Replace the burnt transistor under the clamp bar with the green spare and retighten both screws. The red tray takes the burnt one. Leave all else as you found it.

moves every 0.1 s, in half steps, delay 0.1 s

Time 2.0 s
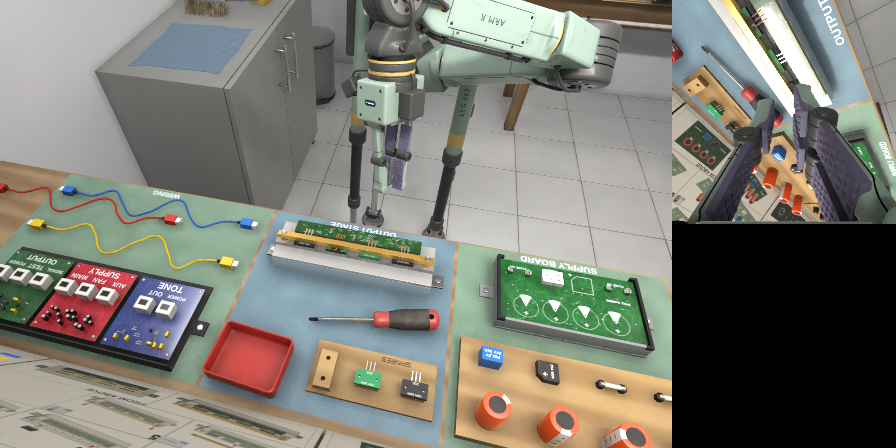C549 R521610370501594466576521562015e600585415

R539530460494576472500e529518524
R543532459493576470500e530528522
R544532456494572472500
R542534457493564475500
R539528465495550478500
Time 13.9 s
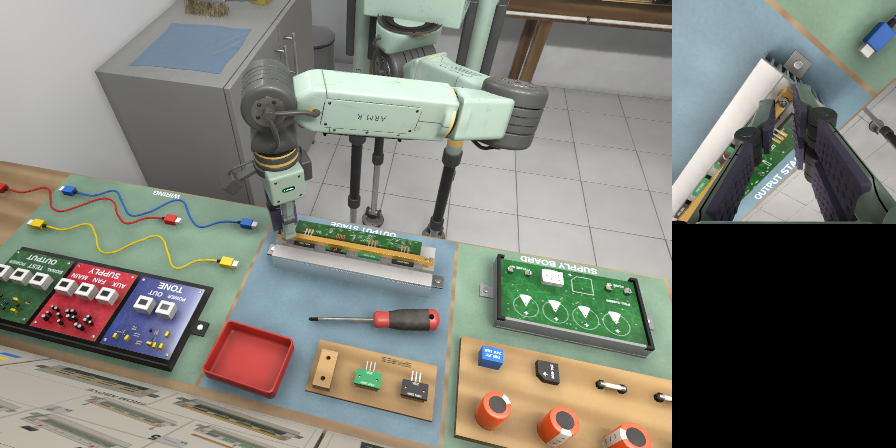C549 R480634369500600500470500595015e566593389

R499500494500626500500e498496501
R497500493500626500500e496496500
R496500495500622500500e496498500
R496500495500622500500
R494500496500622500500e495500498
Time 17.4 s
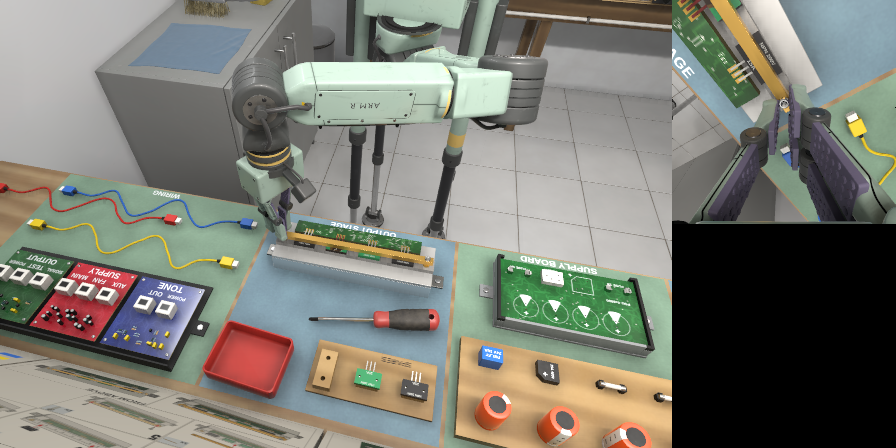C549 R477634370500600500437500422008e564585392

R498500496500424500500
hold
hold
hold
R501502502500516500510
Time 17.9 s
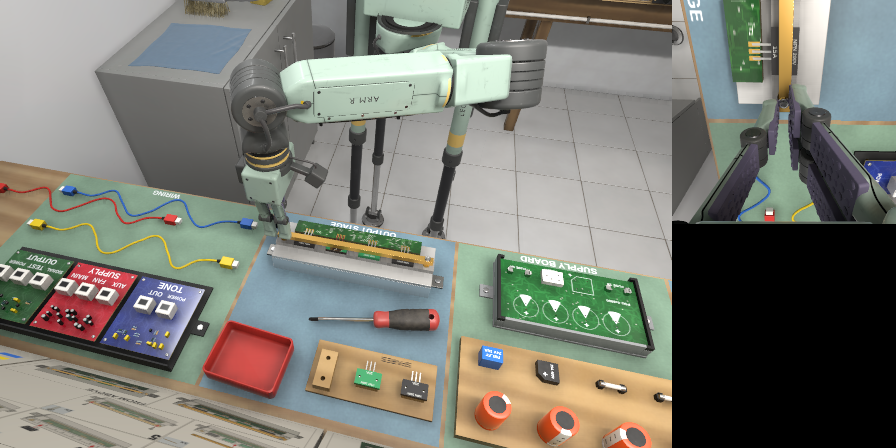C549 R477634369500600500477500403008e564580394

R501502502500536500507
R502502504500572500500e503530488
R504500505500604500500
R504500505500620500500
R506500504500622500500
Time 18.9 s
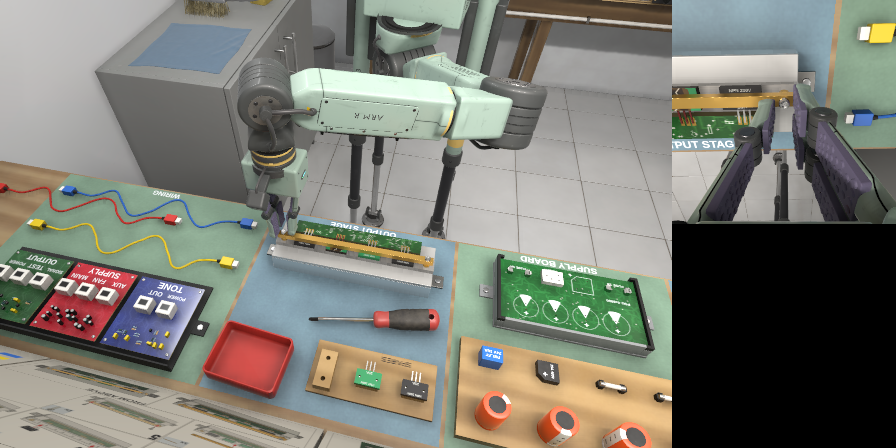C549 R479634370500600500407500537015e565593389

R505502496500622500500e503500501
R504500494498622501500e503500501
R504500494500624500500e503498501
R501500493500626500500e497500499
R499500494500622500500e498496501
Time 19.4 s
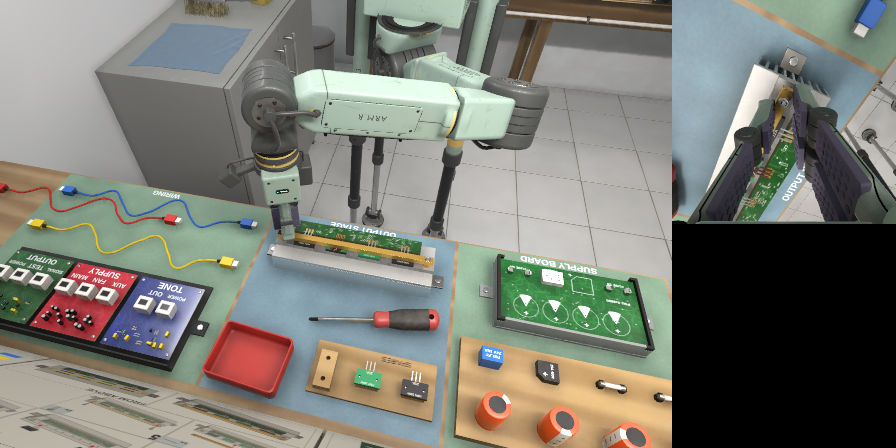C549 R480634369500600500492500600015e566593389

R497500493500624500500
R497500493500622500500e496492502
R496502495500624500500e496496500
R496500495498626501500e495502498
R493500499501624502500e495500498
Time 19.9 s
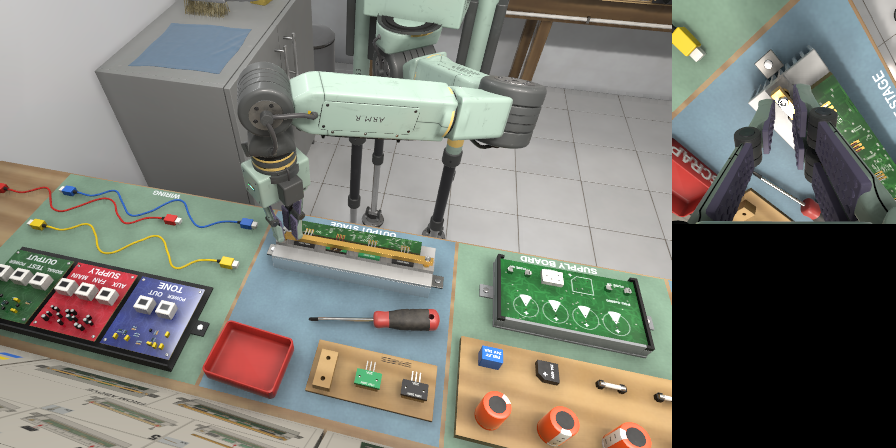C549 R479634367500600500586500550015e565592389

R493500499500624500500
R494500501500624500500e493496499
R492502502500620500485e496496500
R495500502498606501500e497506497
R495500504500582500500
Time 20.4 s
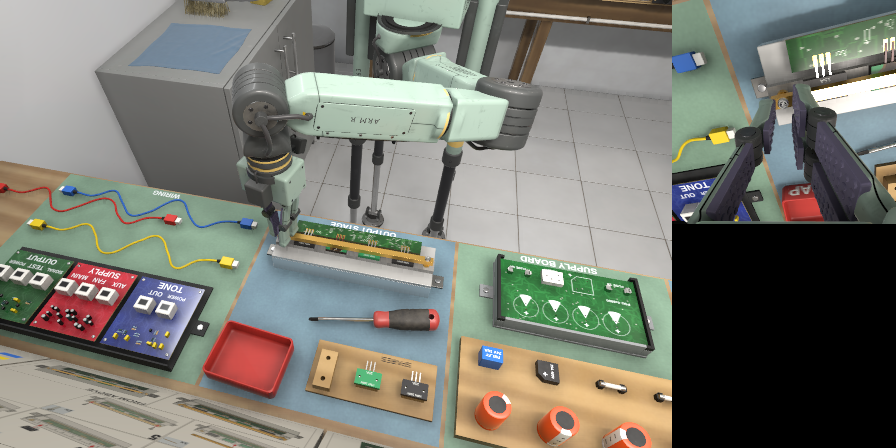C549 R478634367500600500584500446011e563593388

R500500500500504500500
R504500498500424500500
R505500498500384500500
R507500497500376500500
R506500499500378500500
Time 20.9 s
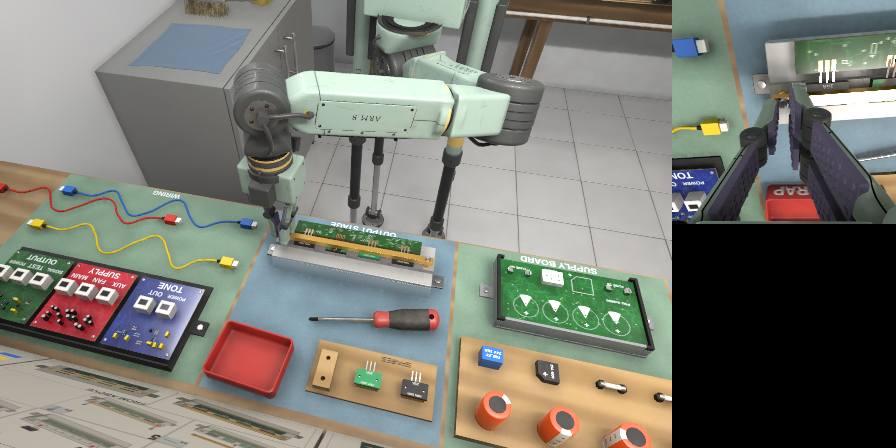C549 R478634367500600500597500478008e564591389

R507500501500374500500
R508500503500376500500
R506500504500376500500e506484508
R504500505502376499500e504508498
R504500505502376499500e504504500
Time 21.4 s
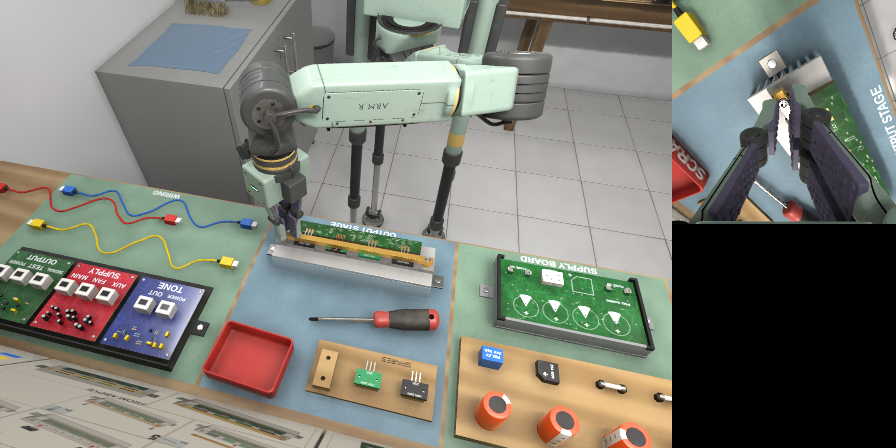C549 R480634368500600500563500578008e566584393

R503500507500374500500e503496503
R502500508500374500500e503494503
R501500506500376500500e499504498
R499500507502378499500e497500499
R496500506502374499500e497504497
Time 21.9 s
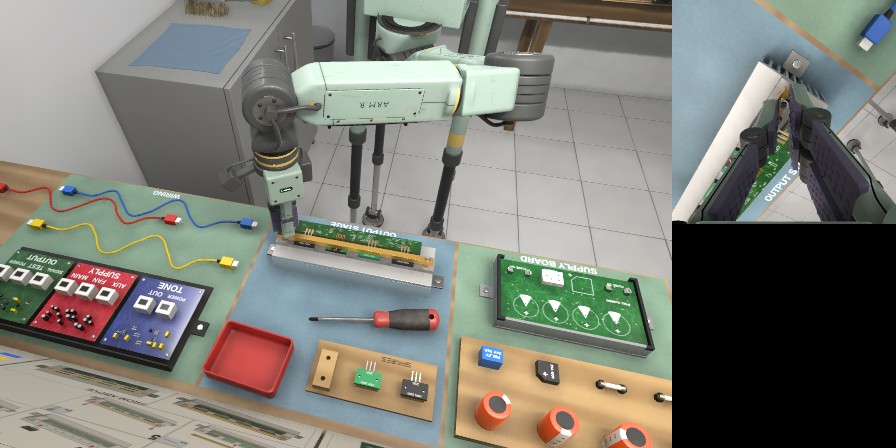C549 R480634369500600500456500590008e567584393

R495500504500376500500e496498500
R495500504500376500500e496508495
R495500502500376500500e495498498
R494500501500376500500e494504496
R493500499500374500500e494496501
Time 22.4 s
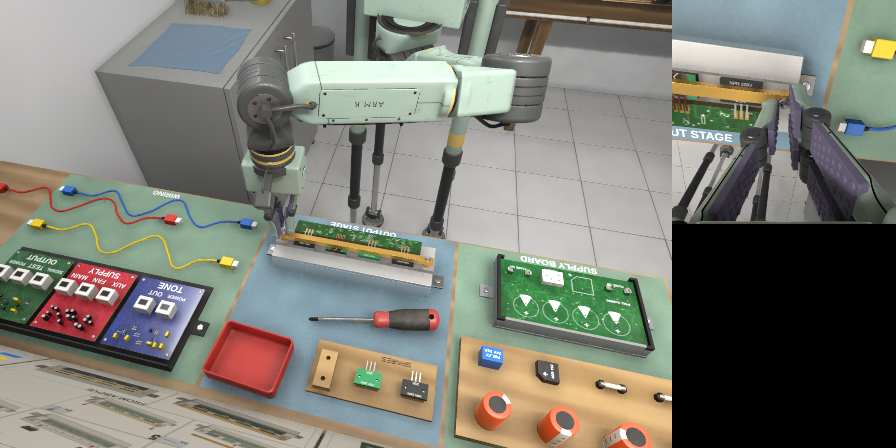C549 R478634370500600500400500500008e566584392

R495500498500376500500e494504496
R494500496500376500500
R496500495500376500500e496492502
R498500495500384500500e497502499
R498500496500428500500
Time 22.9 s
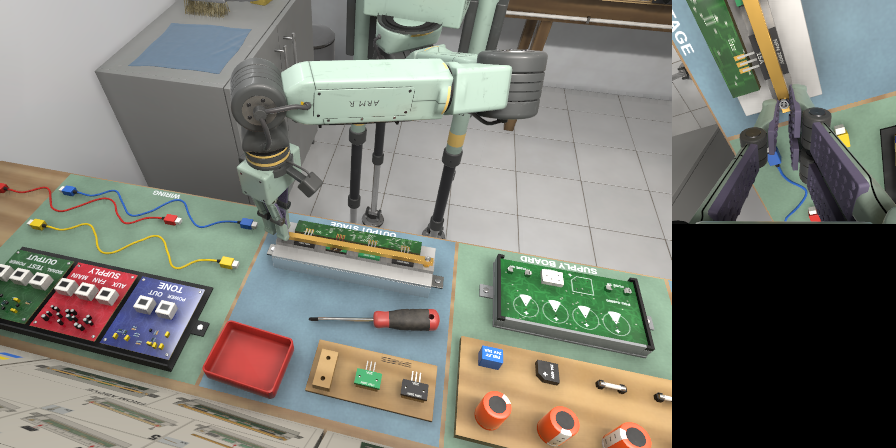C549 R477634369500600500457500410008e564583392

R499500498500472500500
R500500500
hold
R500500500500504500510
R501500502500516500506
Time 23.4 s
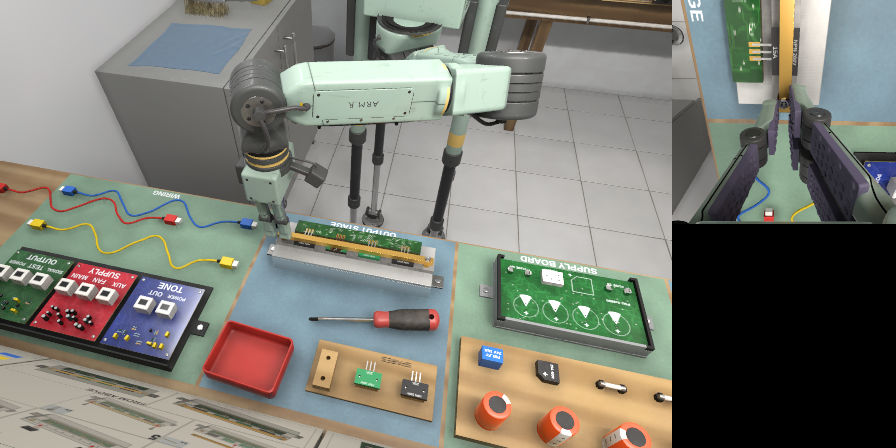C549 R477634369500600500478500403008e563583392

R501500502500536500500
R502500504500572500500
R502500505500604500500
R504502505500618500500e503546483
R506502504500624500500
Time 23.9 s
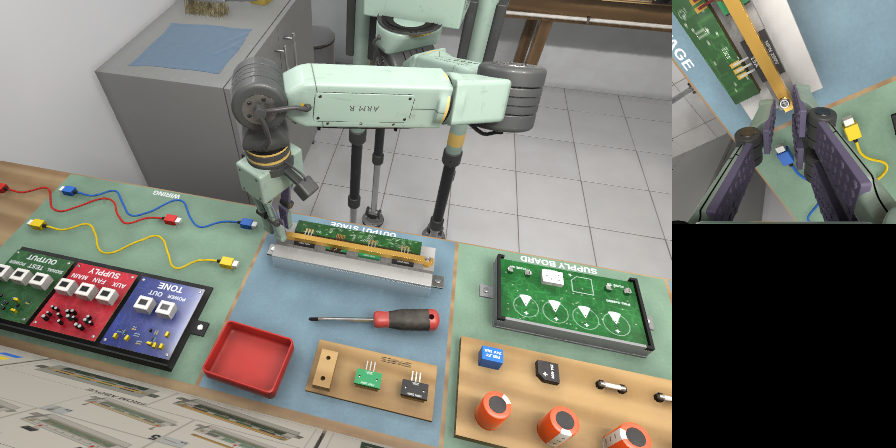C549 R477634370500600500427500432014e564587391

R507500501500626500500e503524492
R507500501500622500500e504504500
R506500499500624500500e504504500
R505500498500624500500e506496504
R505500496500622500500
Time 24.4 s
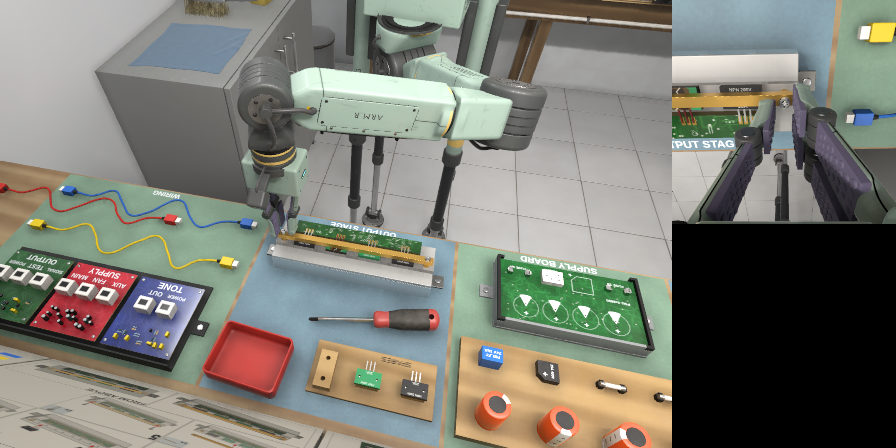C549 R479634370500600500407500536014e565593389

R505500496500624500500e503494503
R504502494500622500500
R504500494500622500500e501496502
R500500496500624500500e501496502
R499500494500624500500e498498501
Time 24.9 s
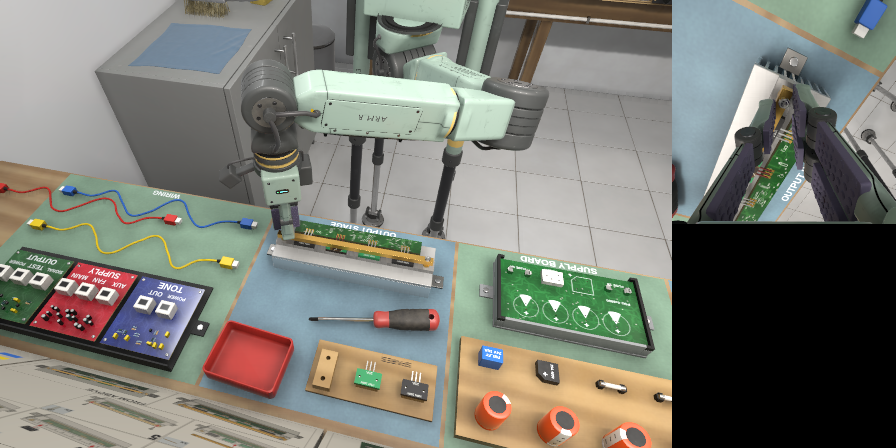C549 R480634369500600500492500600014e566593389

R498500495500622500500e497500499
R497500493500622500500
R496498495500624500500e493496499
R494502496500622500500e496496500
R495500498500624500500e496494500
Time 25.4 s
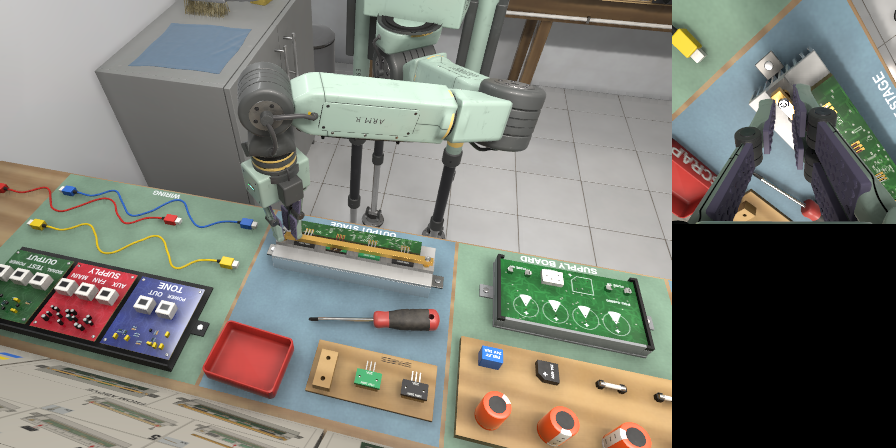C549 R479634367500600500587500550014e565593389

R493500499500622500500e496496500
R493500499500626500500
R492500502500620500486e496498500
R495500502500606500500e496492502
R497500503500582500500
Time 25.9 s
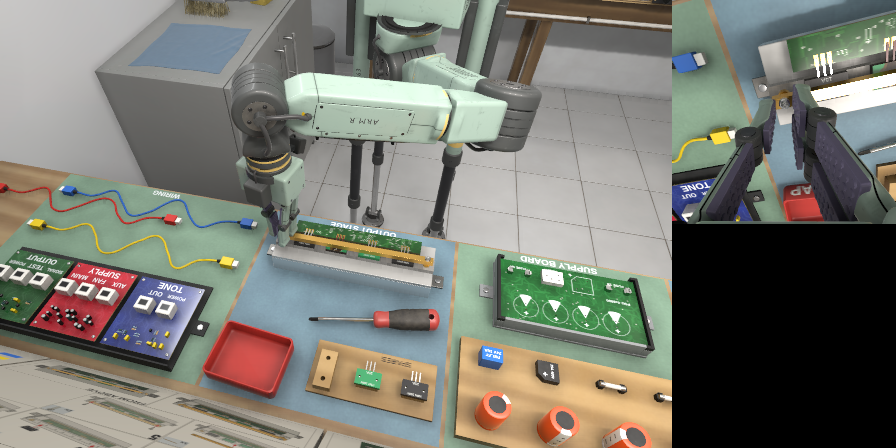C549 R478634367500600500584500446012e563593388

R500500500500504500500
R504500498500426500500
R507500497500384500500
R508500498500376500500
R507500501500376500500e509458520
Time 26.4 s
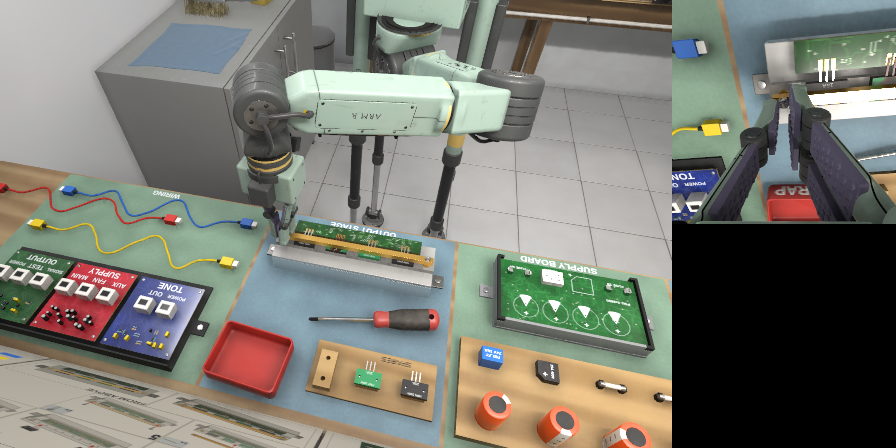C549 R478634367500600500598500478008e564590389

R507500501500376500500e508472514
R508500503500376500500e505488506
R506500504500376500500e505500502
R504500505500376500500e503498503
R503500507502376499500e503500501
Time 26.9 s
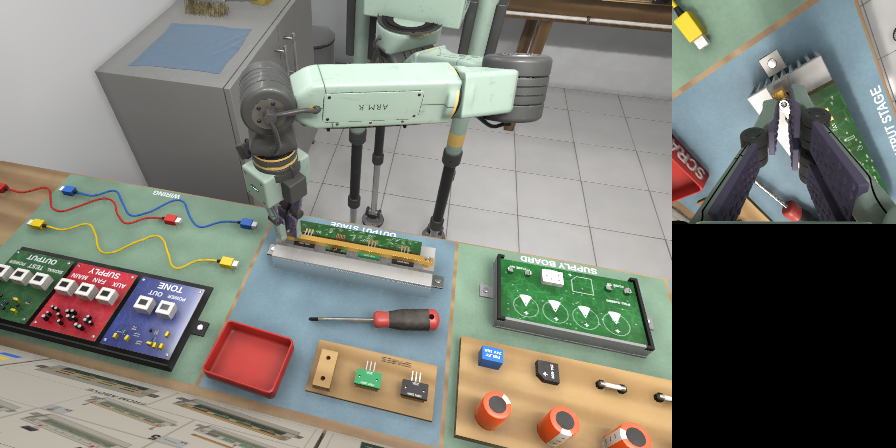C549 R480634368500600500562500578007e566584392

R503500507502376499500e503498501
R501500506500378500500e502502499
R499500507500376500500e500500500
R498500505500376500500e497500499
R496500506500376500500e498496501
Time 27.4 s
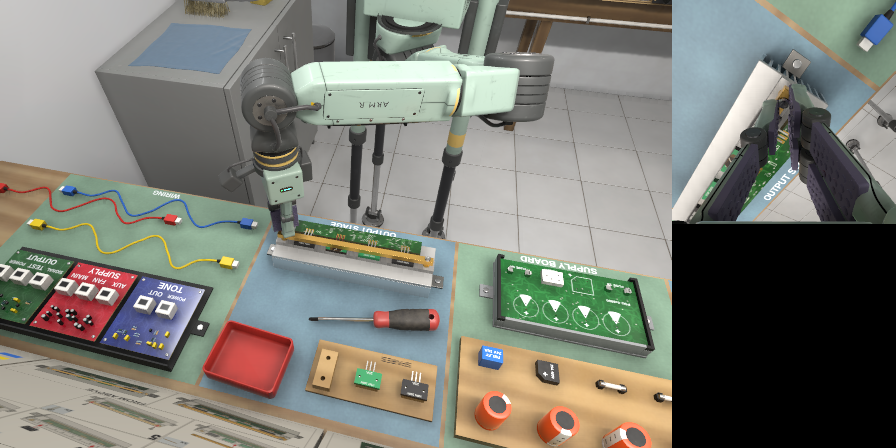C549 R480634369500600500456500590007e567584393

R495500504500376500500e496506495
R495500502500376500500e496498500
R495500502501376502500e494504496
R494500501500378500500e496496500
R493500499500376500500e494504496
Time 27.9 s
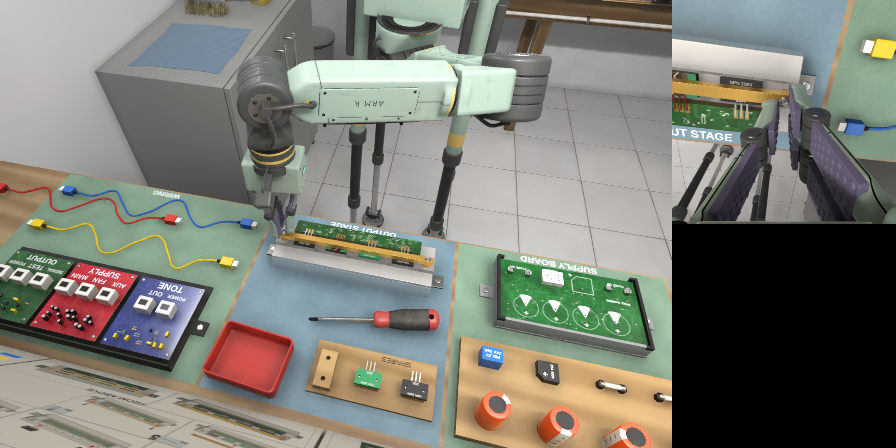C549 R478634370500600500400500500007e566584392

R495500498500376500500e494496501
R496500495500376500500e494504496
R496500495500376500500e496496500
R498500495500382500500
R498500496500424500500
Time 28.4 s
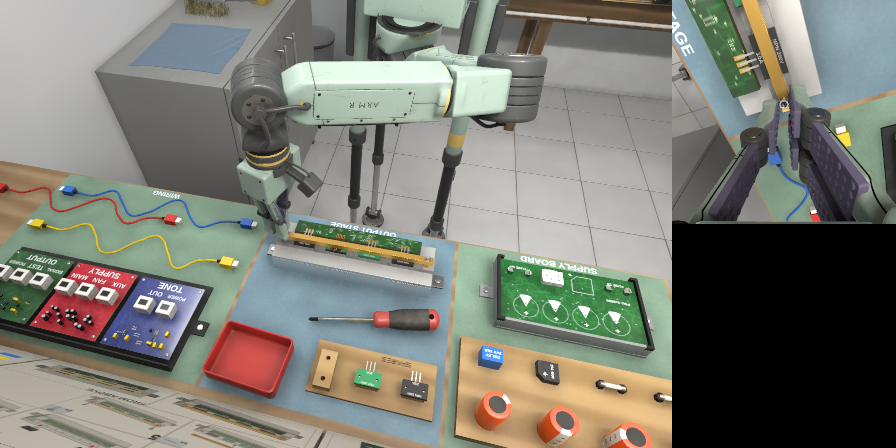C549 R477634369500600500456500410007e564584392

hold
hold
R500500500500500500500
R500500500500502500510
R501500502500516500507
R501500502500536500500
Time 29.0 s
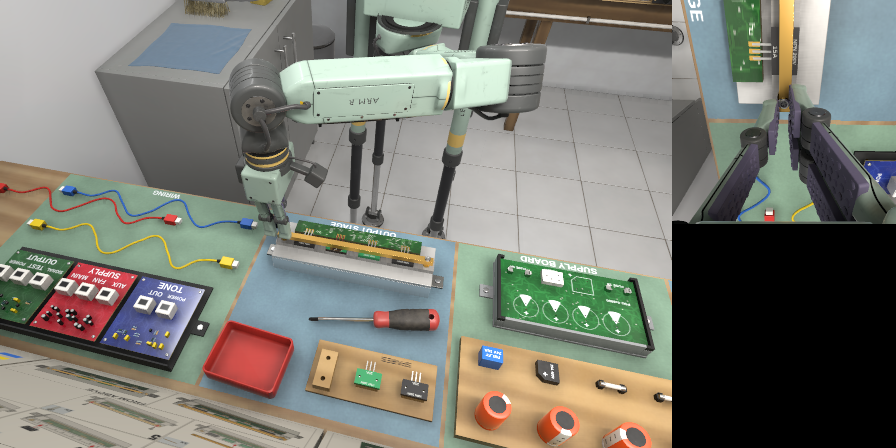C549 R477634369500600500477500403008e563581393

R502502504500572500500
R502500505500604500500
R504500505500620500500e503544483
R505500502500622500500
R507502501500622500500
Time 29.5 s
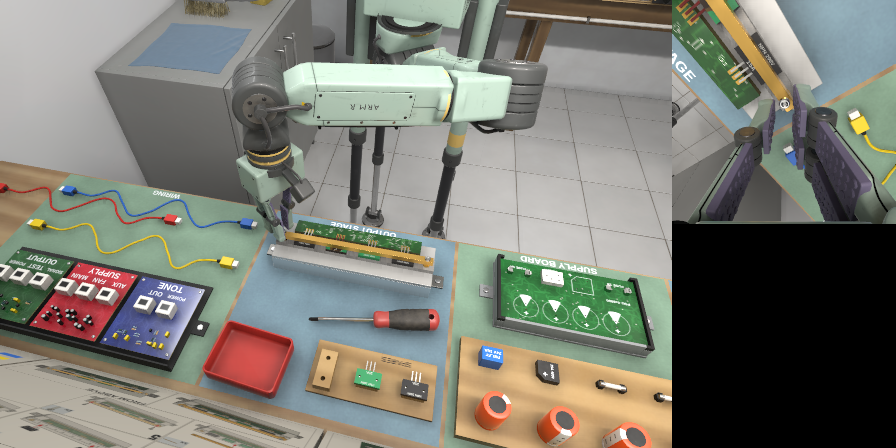C549 R478633370500600500419500441015e564588390

R507500501500624500500e506520495
R506500499500626500500e506508499
R506500499500626500500e504504500
R505502498500622500500e503496503
R505500496500622500500
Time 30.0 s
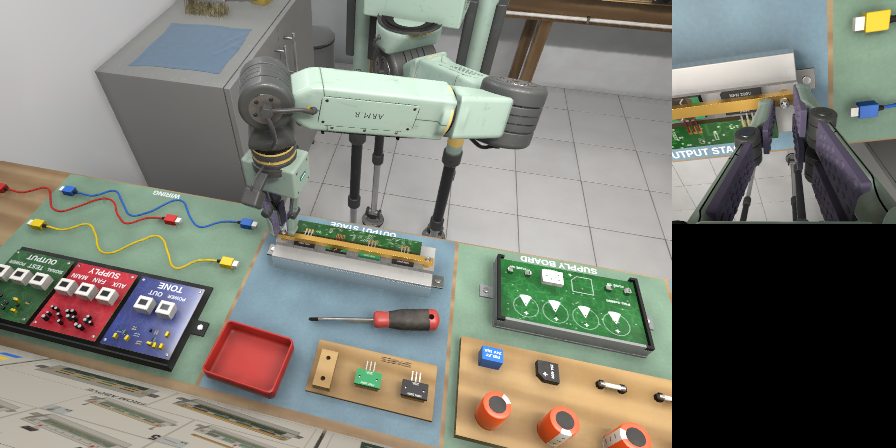C549 R479634370500600500412500547015e565593389

R504500494500624500500e501496502
R502500495500624500500
R501500493500624500500e502490504
R499500494500624500500
R498500492500624500500e497498499
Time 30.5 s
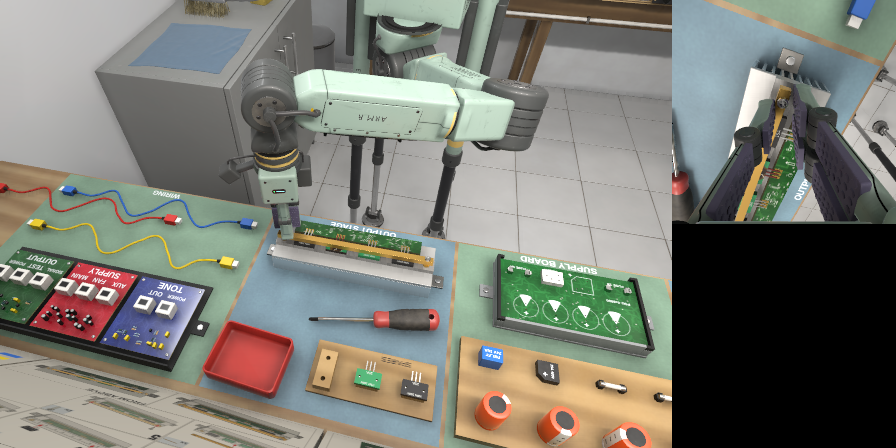C549 R480634369500600500503500600015e566593389

R496500495500624500500e496498500
R496500495500624500500
R494500496500624500500e496496500
R494502496500626500500
R493500499498620501485e494506496
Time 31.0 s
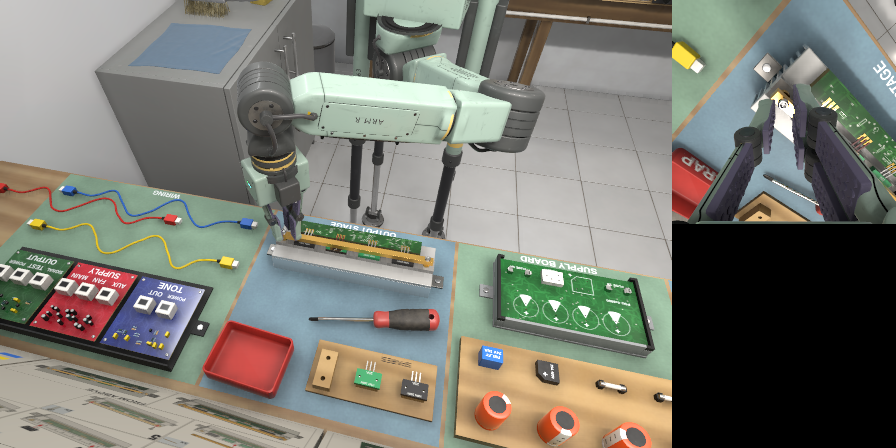C549 R479634367500600501592500540015e564593389

R494500501501606502500e496494502
R496500500500580500500
R500498500500502500500
R504498500500424500500
R507498501500384500500
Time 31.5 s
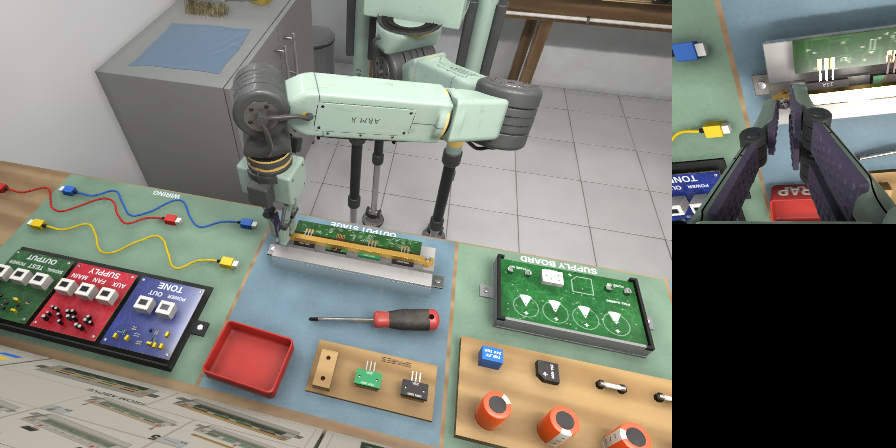C549 R478634367500600500595500470008e564592389

R507498501500378500500e508472512
R508498503500378500500
R506498504500378500500
R504498505500374500500e505480511
R503498507502378499500e502504499
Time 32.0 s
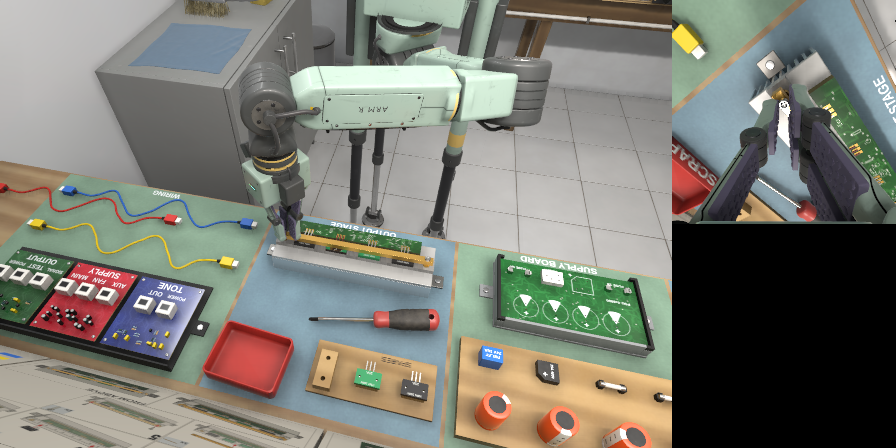C549 R480634367499600500570501571008e566584392

R503498507502376499500e501496502
R501498506500376500500e500498500
R499498507500376500500e500500500
R499498507500374500500e498508496
R496498506500374500500e496496502
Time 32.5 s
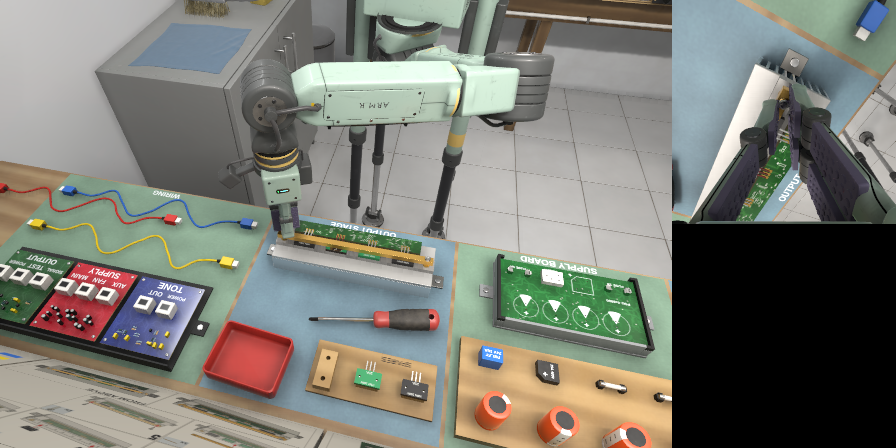C549 R480634369500600500468500595008e567584393

R495498504500378500500e497500499
R495498502500378500500e496496500
R495498502500374500500e497502497
R494498501500374500500e494504496
R493498499500378500500e494504496
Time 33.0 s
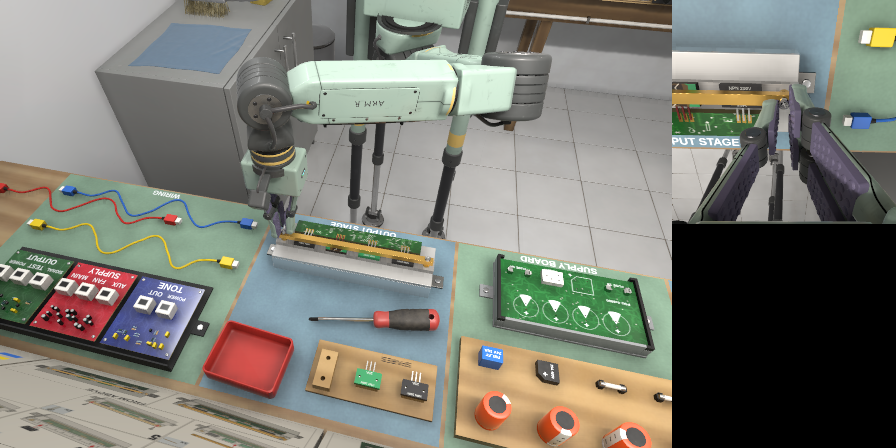C549 R479634370500600500401500511008e566584392

R495498498500378500500e495500498
R496498495500376500500e495500498
R496498495500374500500
R498498495500386500500
R498498496500428500500
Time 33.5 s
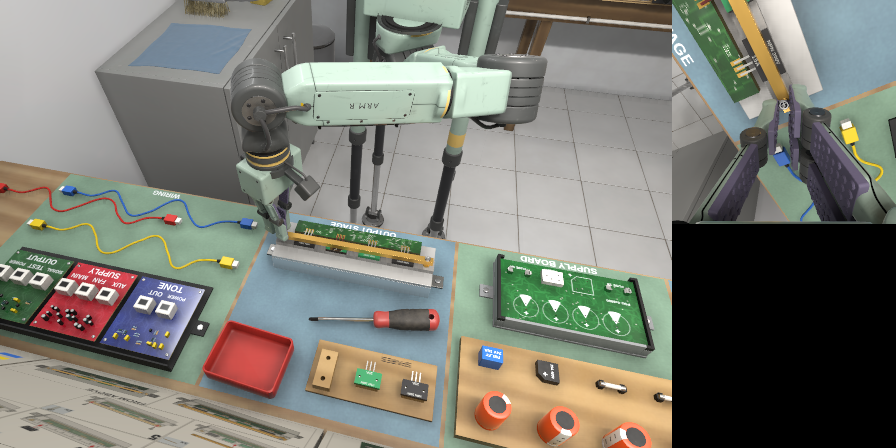C549 R477634369500600500448500415008e564583392

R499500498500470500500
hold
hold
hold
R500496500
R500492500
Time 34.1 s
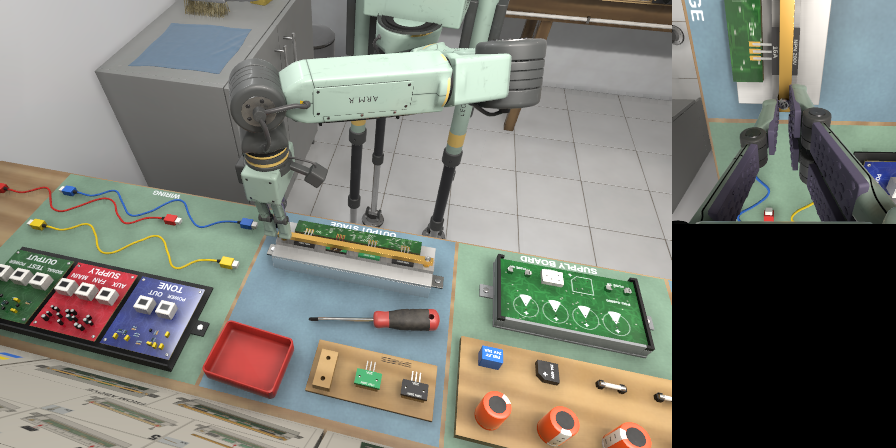C549 R477634369500600500478500402008e563580394

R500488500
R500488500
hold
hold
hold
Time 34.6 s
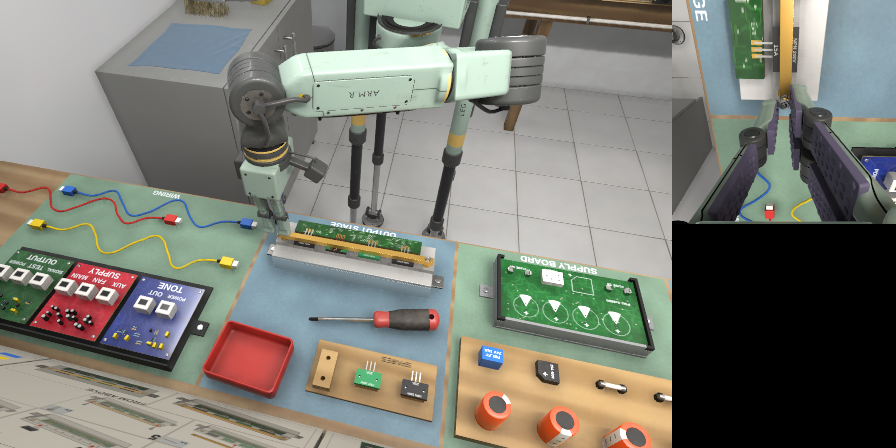C549 R477631369500600500478500403009e563579394

R500500491
R498500481
R496500471
R493500466
R493500461
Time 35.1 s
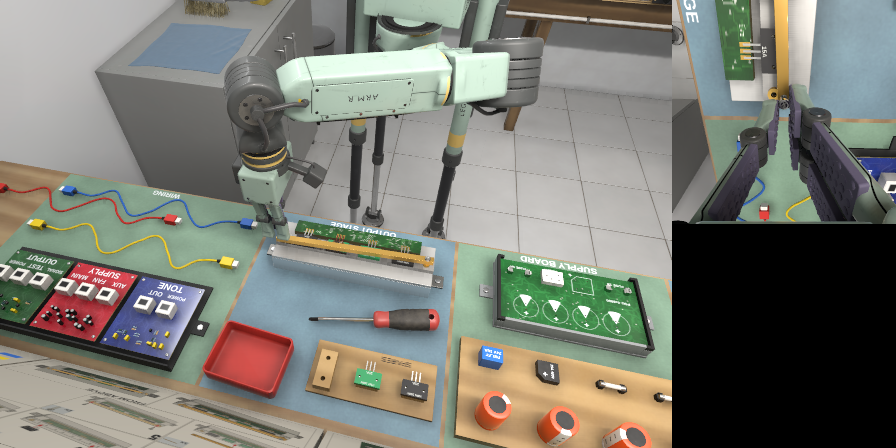C549 R476631365500600500478501403008e562579393

R495502460e486516489
R497506464
R498510472
R500512485
R499512494498500501510
